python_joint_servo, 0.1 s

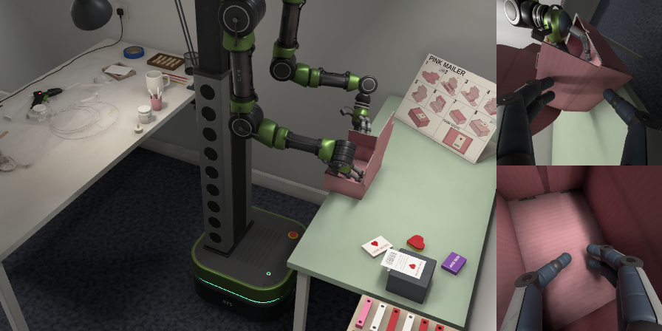R joints -10 -4 90 40 -100 14, 431 -26 824, 34 51 -79, 93 -31 20, 22, tips 0 -20 145, 12 19 147, -12 19 146. L joints 19 -13 99 32 -96 -79, 399 132 881, 32 -89 -33, -36 20 -91, 73, tips 0 45 145, 12 -45 147, -12 -44 147. Torso joints 714. Base. Camera 803 -1580 2052, -37 71 -60, 89 46 0
right.servo_j([-0.172, -0.075, 1.566, 0.705, -1.748, 0.236])
right.gripper.move(0.022)
right.move_thumb(0.000, -0.020, 0.145)
right.move_index(0.012, 0.019, 0.147)
right.move_middle(-0.012, 0.019, 0.146)
left.servo_j([0.337, -0.230, 1.724, 0.556, -1.676, -1.387])
left.gripper.move(0.073)
left.move_thumb(0.000, 0.045, 0.145)
left.move_index(0.012, -0.045, 0.147)
left.move_middle(-0.012, -0.044, 0.147)
torso.move(0.714)
base.move(0.000, 0.000, 0.000)

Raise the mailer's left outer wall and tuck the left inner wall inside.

right.servo_j([-0.178, -0.075, 1.546, 0.694, -1.724, 0.228])
right.gripper.move(0.033)
right.move_thumb(0.000, -0.031, 0.148)
right.move_middle(-0.012, 0.019, 0.147)
left.servo_j([0.123, -0.219, 1.820, 0.318, -1.632, -1.291])
left.gripper.move(0.072)
left.move_index(0.012, -0.045, 0.146)
torso.move(0.713)
